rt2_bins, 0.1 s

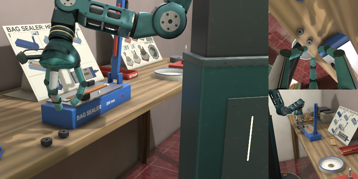R 69 388 94, 2 0 -100, 94 -33 2, 37, tips 0 -28 153, 23 13 153, -23 13 153. Base. Camera -702 353 326, 95 -19 -26, -20 -98 0

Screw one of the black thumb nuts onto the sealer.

0 125 128 119 127 129 137 189 128 128 128 128 128 128 128 128 128 128 128 128
